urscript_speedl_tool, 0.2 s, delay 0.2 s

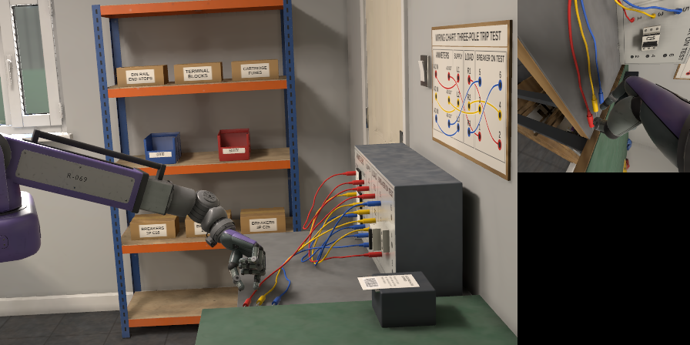R -52 552 1568, -2 74 -67, 100 4 0, 5, tips 15 31 122, 15 64 123, 6 36 87, -9 32 78, -18 32 70. Base. Camera 1391, -1 18 98, 100 5 0

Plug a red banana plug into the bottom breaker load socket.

speedl(in_tool([-0.022, -0.008, 0.038, 0.27, 0.01, 0.29]), a=5)
rq_move(243)
set_thumb([0.000, 0.000, 0.000])
set_index([0.000, 0.000, 0.000])
set_middle([0.000, 0.000, 0.000])
set_ring([0.000, 0.000, 0.000])
set_little([0.000, 0.000, 0.000])
set_base([0.000, 0.000, 0.00])
